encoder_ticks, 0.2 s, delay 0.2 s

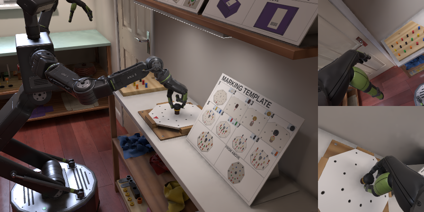R joints 68 67 -46 71 63 -73 16, 554 -559 73, -1 0 -100, 95 -32 -1, 16, tips 14 25 125, 16 68 125, 6 45 70, -10 42 62, -22 41 56. L joints 147 51 -79 119 114 -106 73, 288 174 343, 0 0 -100, -100 0 0, 96, tips 15 12 123, 21 -106 124, 4 -106 125, -13 -107 122, -28 -104 102. Torso joints 326. Base. Camera -25 -1737 685, 35 84 -42, 92 -38 0
2818,2811,1519,2850,2766,1217,2231,16,14,25,125,16,68,125,6,45,70,-10,42,62,-22,41,56,3715,2624,1150,3397,3348,839,2876,96,15,12,123,21,-106,124,4,-106,125,-13,-107,122,-28,-104,102,326,0,0,2048

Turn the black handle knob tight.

2819,2811,1519,2849,2766,1216,2231,21,5,23,124,25,71,125,6,45,70,-10,42,62,-21,41,55,3715,2623,1150,3397,3348,839,2876,96,15,12,123,21,-106,124,4,-106,125,-13,-107,122,-28,-104,102,326,0,0,2048
